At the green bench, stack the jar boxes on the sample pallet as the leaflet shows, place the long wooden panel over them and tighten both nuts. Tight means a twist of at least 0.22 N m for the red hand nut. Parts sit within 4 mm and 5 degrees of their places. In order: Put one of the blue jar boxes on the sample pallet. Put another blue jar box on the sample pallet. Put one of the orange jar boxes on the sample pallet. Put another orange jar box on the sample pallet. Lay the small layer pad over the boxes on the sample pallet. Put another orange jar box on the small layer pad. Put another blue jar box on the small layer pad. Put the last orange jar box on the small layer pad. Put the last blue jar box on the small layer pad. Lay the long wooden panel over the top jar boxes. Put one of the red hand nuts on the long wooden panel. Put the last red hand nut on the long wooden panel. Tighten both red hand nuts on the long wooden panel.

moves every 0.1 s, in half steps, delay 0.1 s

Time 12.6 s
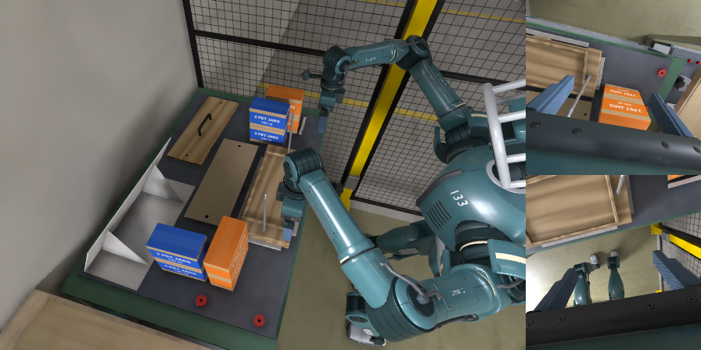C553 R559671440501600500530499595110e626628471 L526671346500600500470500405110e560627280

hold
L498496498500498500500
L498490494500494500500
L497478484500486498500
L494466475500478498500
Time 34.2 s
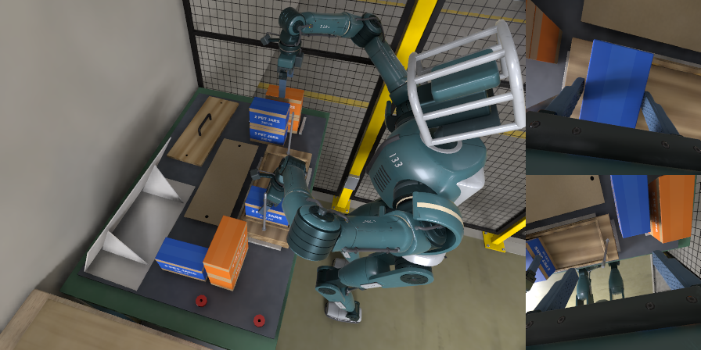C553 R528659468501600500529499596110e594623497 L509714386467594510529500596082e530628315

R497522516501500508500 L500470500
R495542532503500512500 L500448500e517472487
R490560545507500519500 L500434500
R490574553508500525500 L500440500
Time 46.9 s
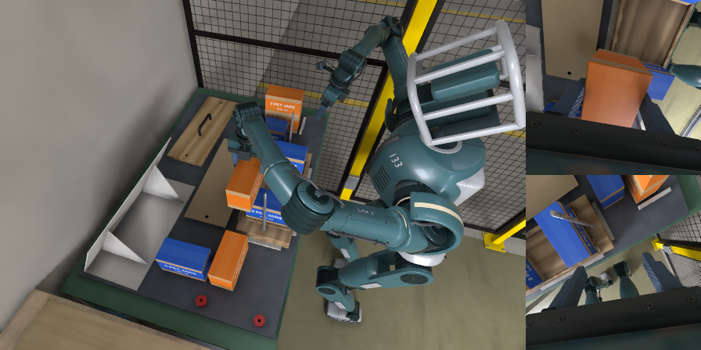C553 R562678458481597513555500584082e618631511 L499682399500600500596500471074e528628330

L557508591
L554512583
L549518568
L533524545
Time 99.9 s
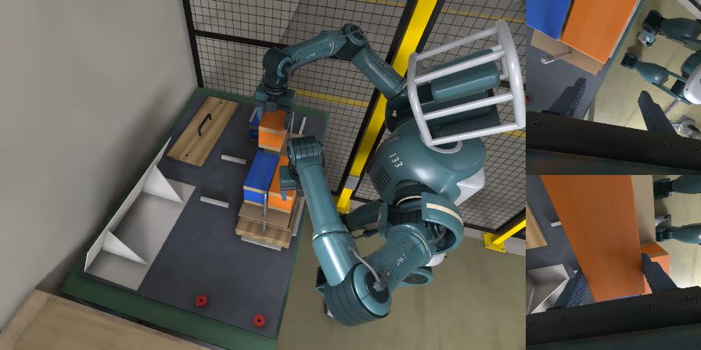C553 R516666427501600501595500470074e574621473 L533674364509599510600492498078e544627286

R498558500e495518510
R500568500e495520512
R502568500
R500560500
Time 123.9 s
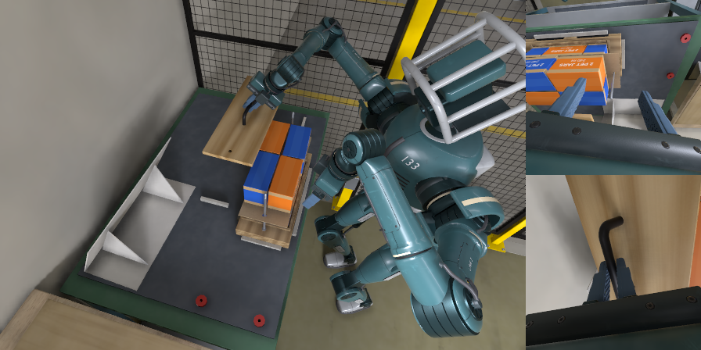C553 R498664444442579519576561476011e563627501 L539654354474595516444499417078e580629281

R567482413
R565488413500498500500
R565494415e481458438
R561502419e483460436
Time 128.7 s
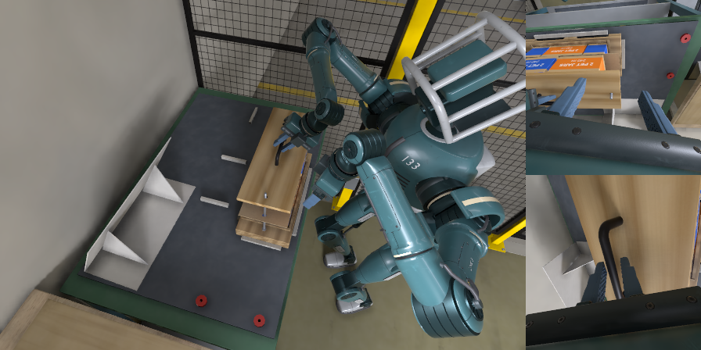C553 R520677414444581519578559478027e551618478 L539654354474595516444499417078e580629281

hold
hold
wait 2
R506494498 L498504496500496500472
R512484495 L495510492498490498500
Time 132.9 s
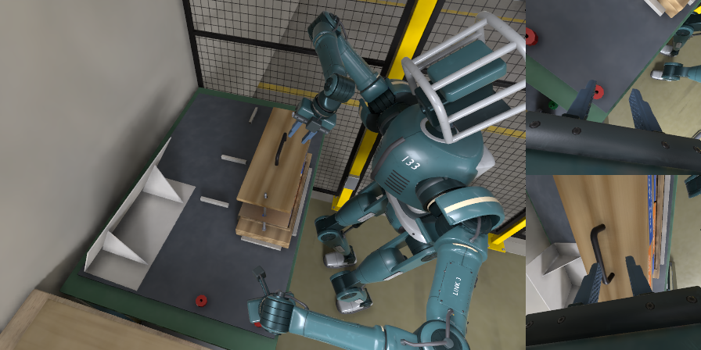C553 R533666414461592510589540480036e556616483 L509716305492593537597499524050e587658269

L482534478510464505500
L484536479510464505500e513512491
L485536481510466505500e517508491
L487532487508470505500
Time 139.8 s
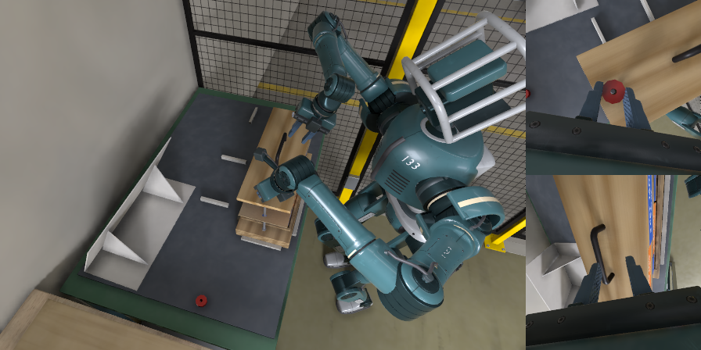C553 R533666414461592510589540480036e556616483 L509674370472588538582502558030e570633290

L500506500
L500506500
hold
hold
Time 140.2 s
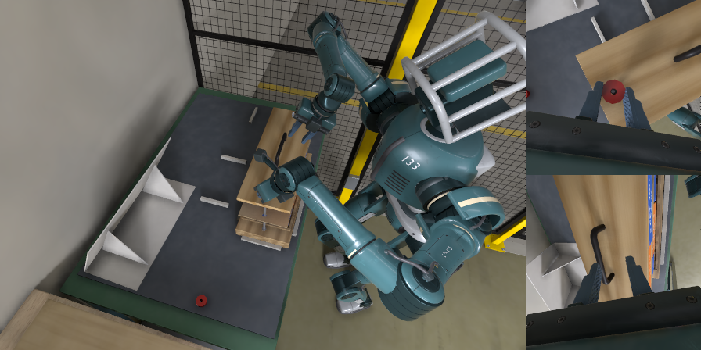C553 R533666414461592510589540480036e556616483 L509676370472588538582502558030e570633290

hold
L500502500
L500504500
L500508498
L500508498
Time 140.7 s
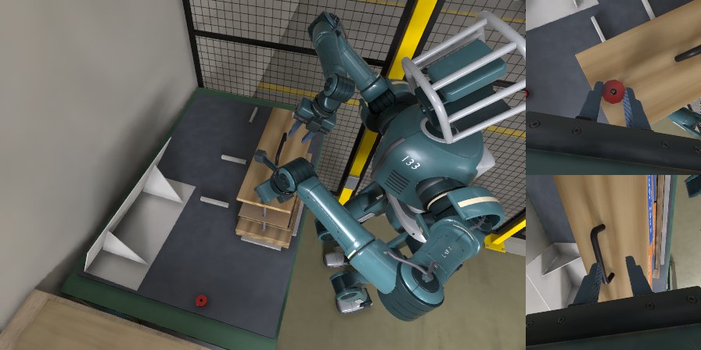C553 R533666414461592510589540480036e556616483 L509676370472588538582502558030e570633289

L500508500
L500506500498500500514
hold
L500502498
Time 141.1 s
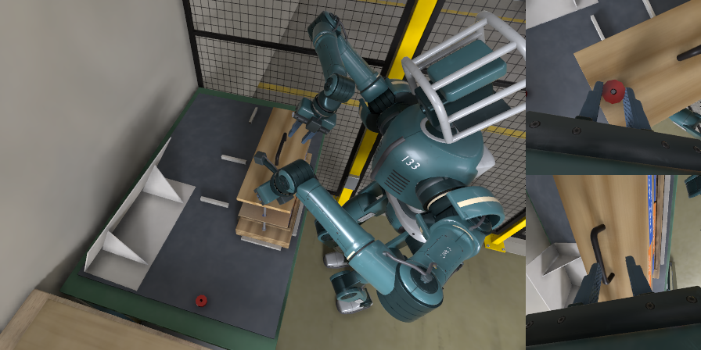C553 R533666414461592510589540480036e556616483 L509678370472588538582501558036e569634289

L500500500500500502500
hold
hold
R506492506498500496500 L500488500
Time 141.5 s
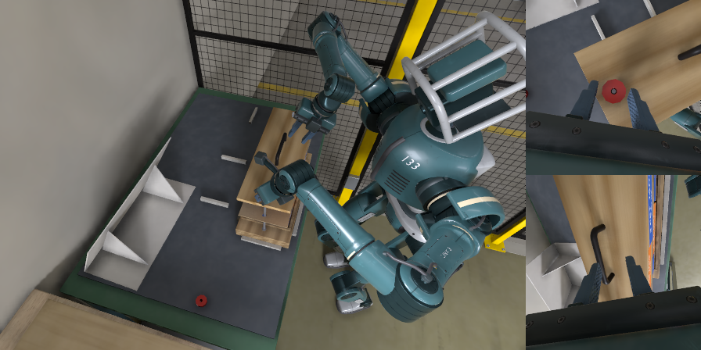C553 R533666414461592510589540480036e556616483 L509678370471588538582502558044e570634289

R513482513496500494500 L498474498
R522464524497500490500 L495460490500492500500
R531450535497500484500 L492456475500484500505
R541438543496500478500 L480470446500476500500
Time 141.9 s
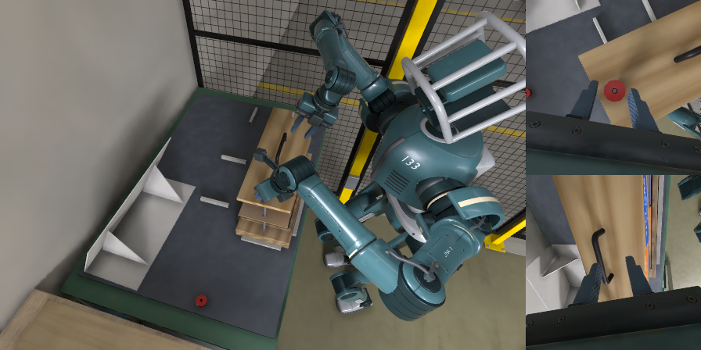C553 R537661417467594508592534479036e560616489 L508672368470588536579502561044e571631289

R544432548494500475500 L472490422500468500500
R541434545494500477500e533500535 L467510409500464498500
R537442541495500482500e536492527 L463522405500464500500
R528458530497500486500e531488517 L464532403500464500500
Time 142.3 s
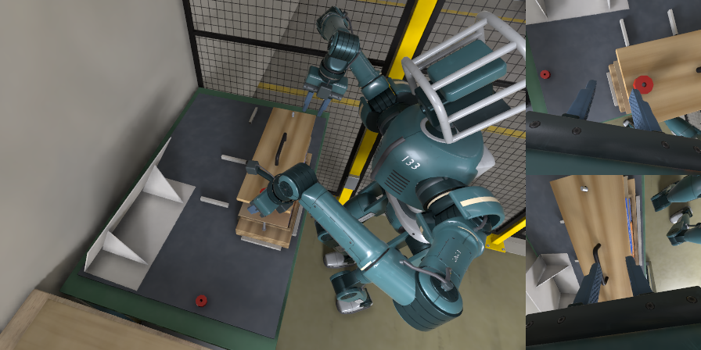C553 R545648426481598504596519478036e565617495 L503670354463588530565502576049e575631284

R517476517499500490500e521490508 L466538403500464500500
R506490506 L465542407500464500500e516512481
L465546409500462500500
L465548413500462500500
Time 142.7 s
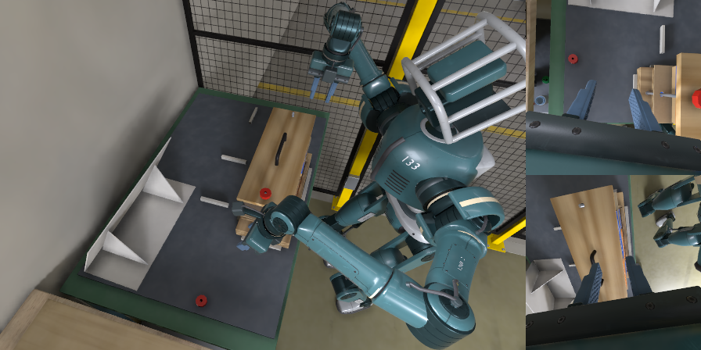C553 R549642430489599502597512478036e570615498 L495678333457588519542501591049e579635279

R500500500 L467554413500464500500
L469560417500464500500
L470562419500464500500
L472566424500464502500
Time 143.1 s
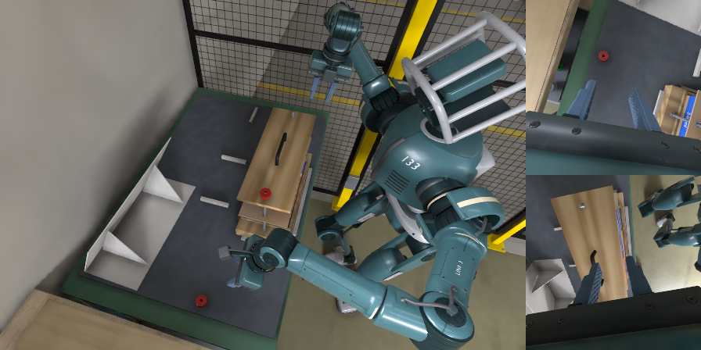C553 R549642430489599502597512478036e570615498 L487690314453588507516501599049e580640277

L474570428500462502500
L477568434500466500500
L481560442500470500500e485516509
L487546459500478500500
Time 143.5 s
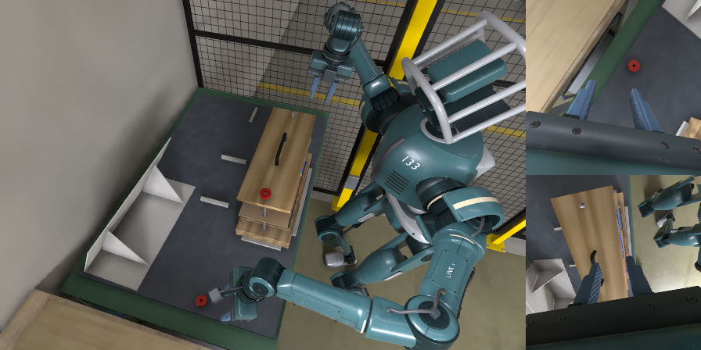C553 R549642430489599502597512478036e570615498 L482704298453588494489501599049e577646277

L492528477500486502500
L497514490
hold
hold
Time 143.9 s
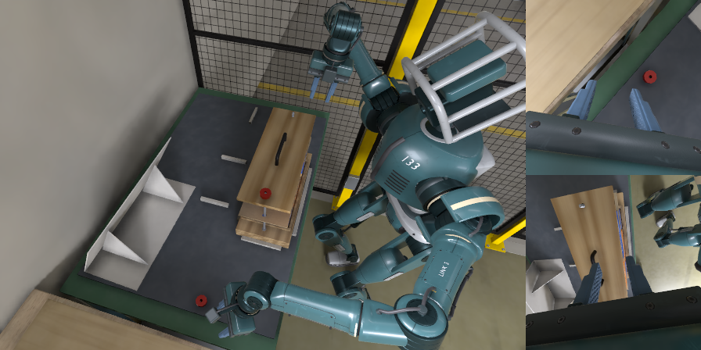C553 R549642430489599502597512478036e570615498 L479711292453588489477500597049e576648278

hold
B498501495
B492503482
B485505465
B478508450
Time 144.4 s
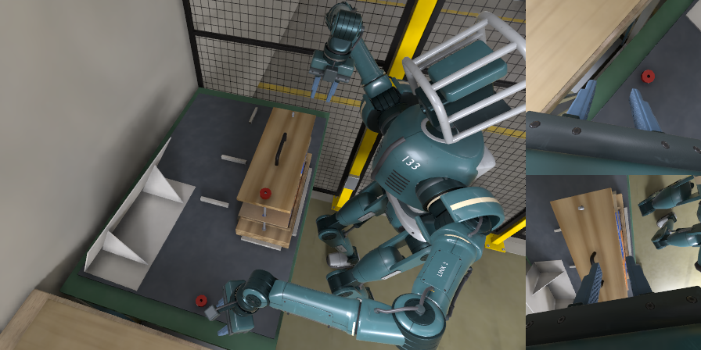C553 R551642432489599503596511475036e574615498 L478712295453588490479500598049e574648279

B473510441
B472510438
B474510441
B478508451
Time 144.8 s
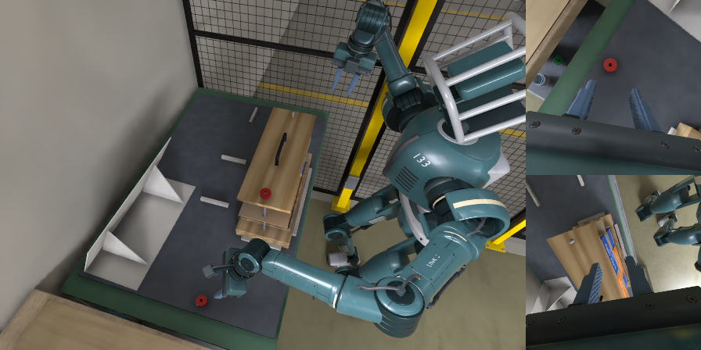C553 R573642443489599505590512458036e611615505 L476711323452588499498501600049e565648290

B485505466
B493502484
hold
hold
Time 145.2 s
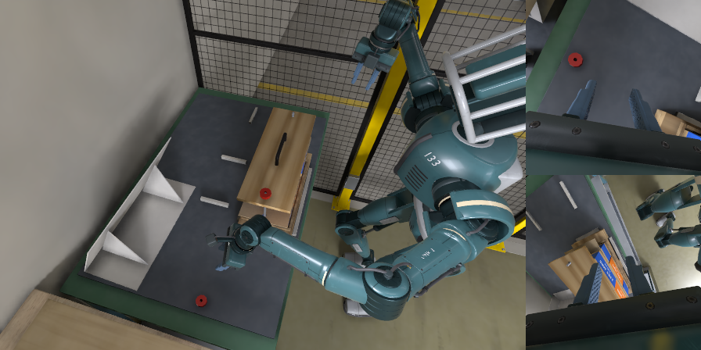C553 R583641447489599506586512450036e623615505 L476711335452588503507501600049e563648293

hold
hold
hold
hold
L495504492500496500500
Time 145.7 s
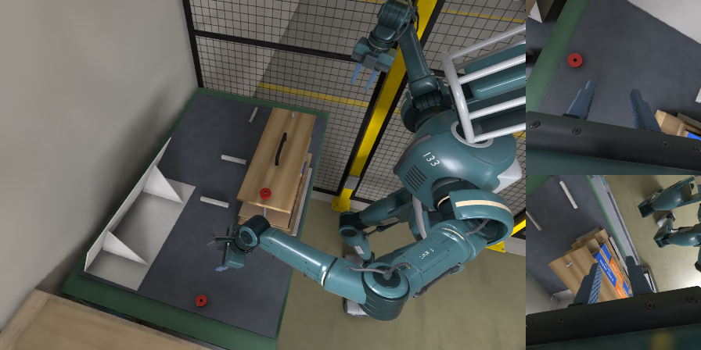C553 R582642447490599506586512450036e622615505 L476711335452588503507501600049e563648293

L486508479500492500500
L473514462500484500500
L462520447500476500500
L455528434500470500500
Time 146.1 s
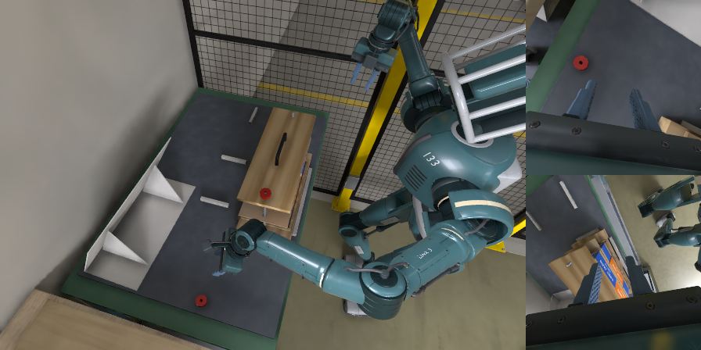C553 R583642447490599506586512450036e622615505 L472713330452588500500500600049e562649294

L451536430500468500500
L457544438500470500500
L468548453500472500500
L482540472500480502500
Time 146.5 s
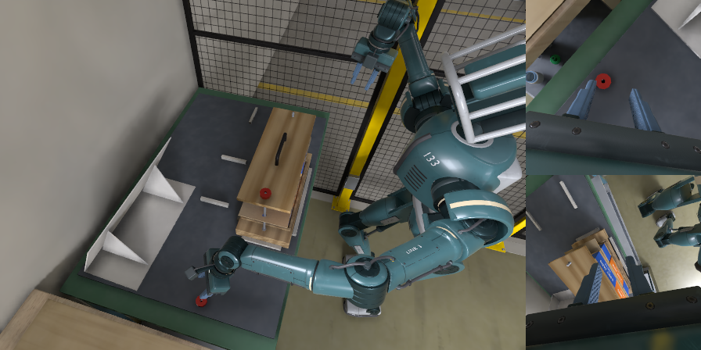C553 R583642447490599506586512450036e622615505 L463721316454588489478500597049e558656301

L493528489500488502500
L498514498
hold
hold
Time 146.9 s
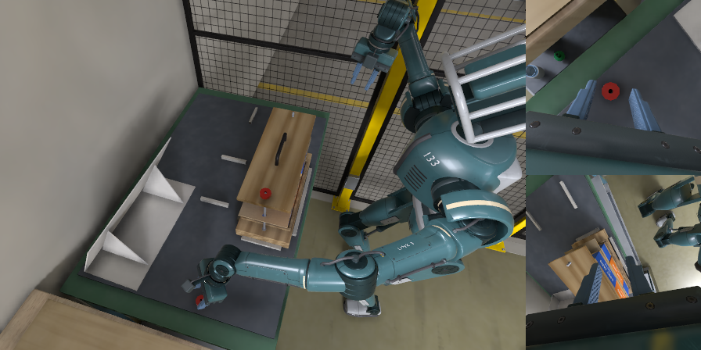C553 R583642447490599506586512450036e622615505 L460727313455588485467500595049e556661306

L500502500500496500500
L500506498500490500500
L500512500498484500500
L500514500498478500500
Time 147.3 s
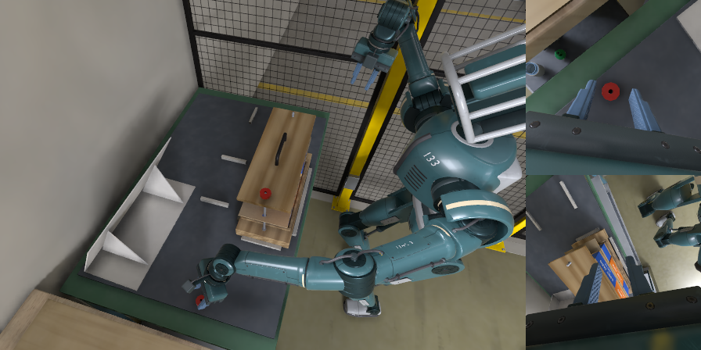C553 R583642447490599506586512450036e622615505 L460728312456588482463500593049e556661307

L500516500500476500500
L500518498500480500500
L500528500500488500500
L500540500500494500500
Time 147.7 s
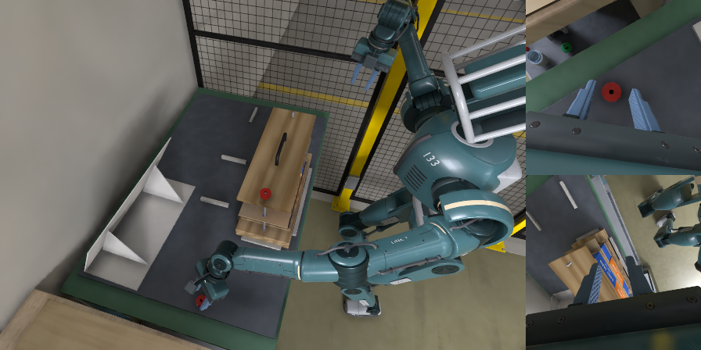C553 R583642447490599506586512450036e622615505 L460732312459588475449501586049e554664313

L500538500
L500528500
L500514500
L500504500
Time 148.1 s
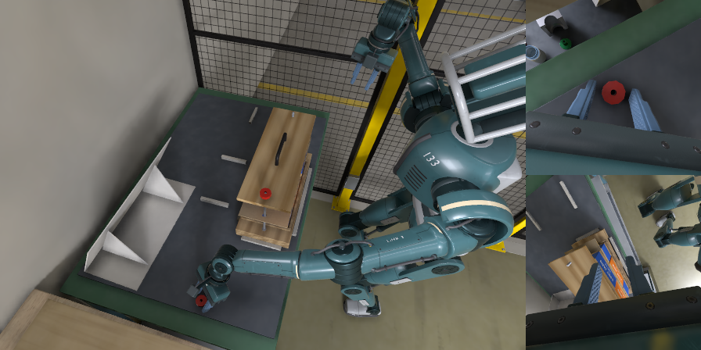C553 R583642447490599506586512450036e622615505 L460739312460588474447501585049e554669316

hold
L500500500498500500460
L500500500498500500460
L500500500500500500460
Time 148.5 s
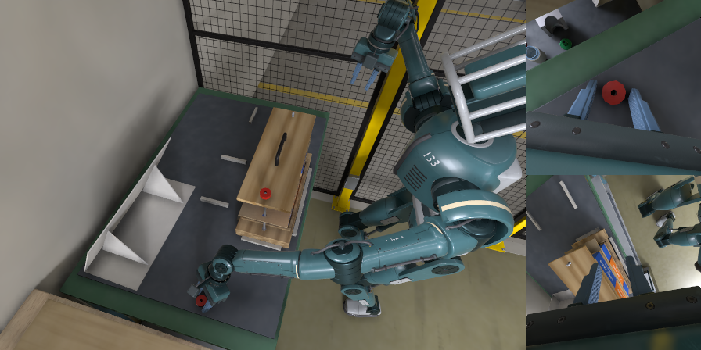C553 R583642447490599506586512450036e622615505 L460739312460588474447501585043e554670317

L500500500500500500461
hold
hold
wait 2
L500488500
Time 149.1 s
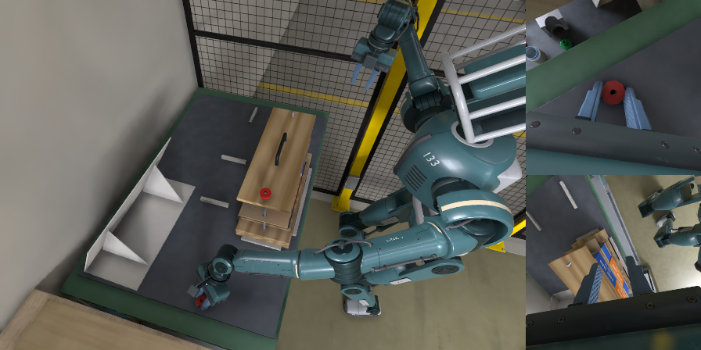C553 R583642447490599506586512450036e622615505 L460739312460588474447501585032e554670317

L500472500
L502446504502508500500
L505428512502518500500
L510412527500528500500
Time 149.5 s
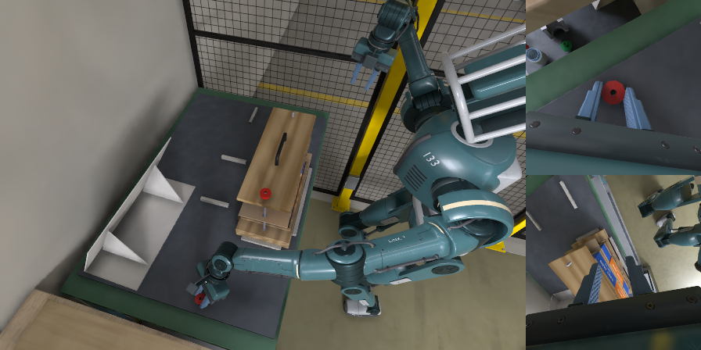C553 R582642447490599506586512450036e622615505 L460734313459588475449501586032e554665313

L515408541500532500500
L518408550500534500500e519440463
L522412554500534500500e516444473
L523416558500534498500e516454481
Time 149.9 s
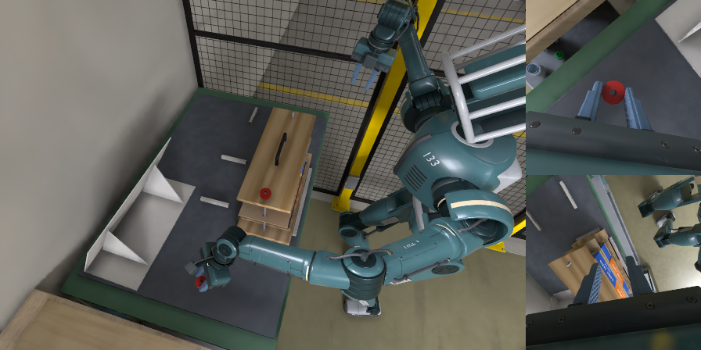C553 R583642447490599506586512450036e622615505 L463714321454587485470501595032e558652303

L525416564500536498500e515462485
L525418566500536500500e513462491
L527422568500534500500
L528426570500534500500
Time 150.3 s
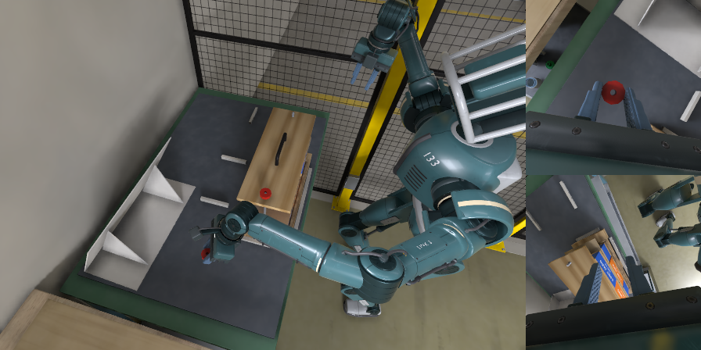C553 R583642447490599506586512450036e622615505 L470693336451587499500501600032e562640300

L530428575502534500500
L532432579500534498500
L532436581500536498500
L533442585500536500500
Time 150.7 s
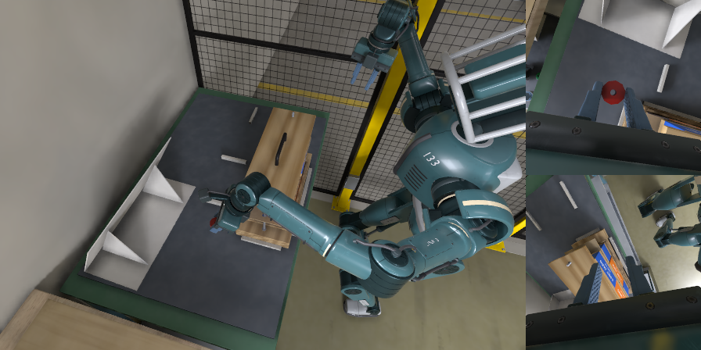C553 R583642447490599506586512450036e622615505 L476680350453588510522501598032e562636301

L537446587500534500500
L541456592500534500500
L541464594502534500500
L543472594500534500500e495482536
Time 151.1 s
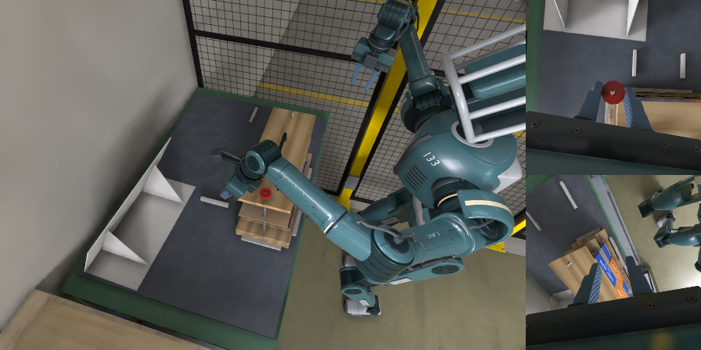C553 R583642447490599506586512450036e622615505 L484668369457588522547501588032e561632307

L546476596500536500500
L550484596500536500500
L550490596500534500500
L553494595500534500500
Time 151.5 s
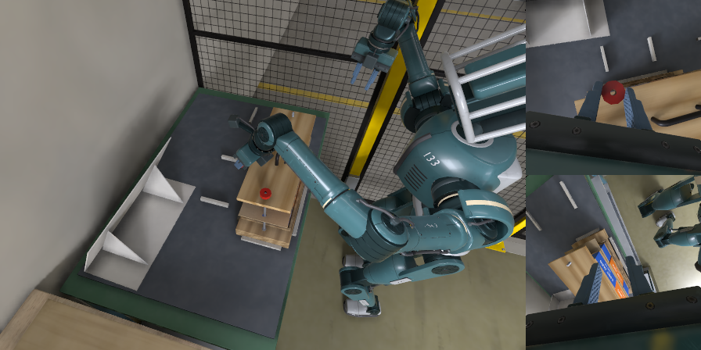C553 R583642447490599506586512450036e622615505 L494663390464588532569501573032e560629315

L555494595502534498500
L557494593502534498500
L559496591500534500500
L561498591500534500500
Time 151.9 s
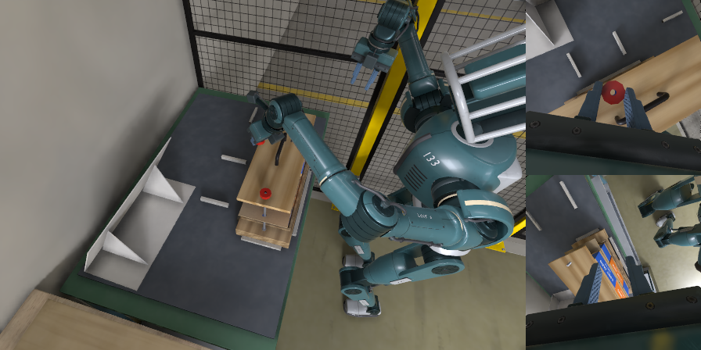C553 R583642447490599506586512450036e622615505 L506661410474588541585500553032e558629325

L561498589500534500500
L561500589500536500500
L563504587500536500500
L563510585500534500500
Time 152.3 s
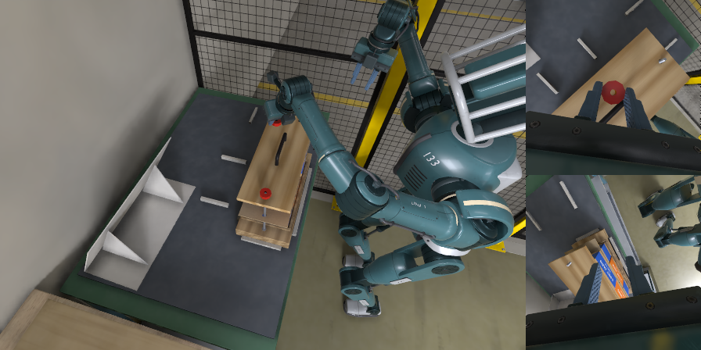C553 R583642447490599506586512450036e622615505 L520661430486588545596501528032e558630338

L562516581502532500500e507508561
L549528568502524500500
L536534551500516500500
L522534530500508500500
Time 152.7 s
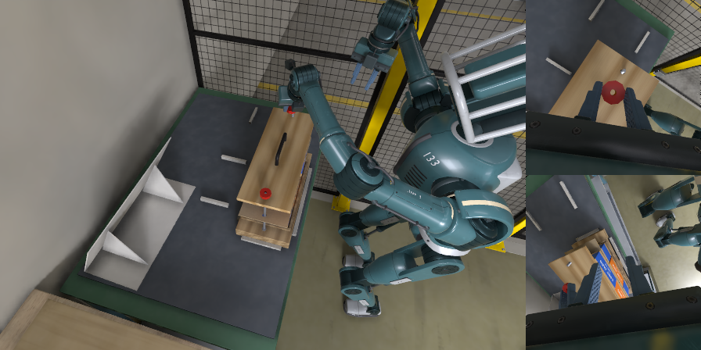C553 R583642447490599506586512450036e622615505 L532665447497588548600501506032e559632352

L511528513
L504516504
L500504500
hold
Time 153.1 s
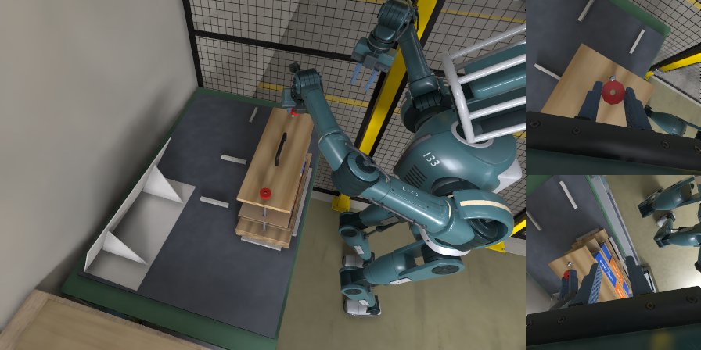C553 R583642447490599506586512450036e622615505 L536671451498588548600501502032e559635354

hold
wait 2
L498500500
hold
hold
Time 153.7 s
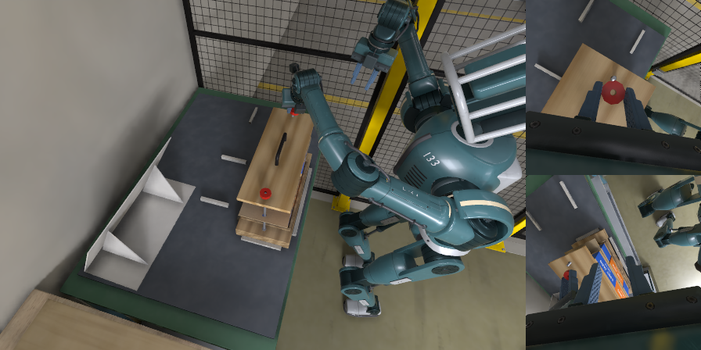C553 R583642447490599506586512450036e622615505 L535671451498588548600501502032e559635354

hold
L502502506
L501506512
L500508520
L500510524502500500500
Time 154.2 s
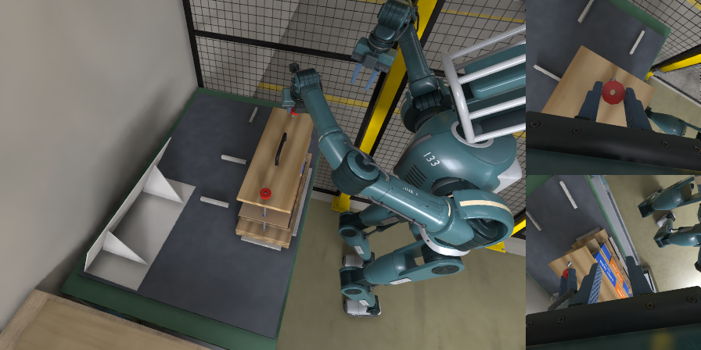C553 R583642447490599506586512450036e622615505 L535672453498588548600501502032e559635356

L500508520
L501506516
L499506508
L500506504
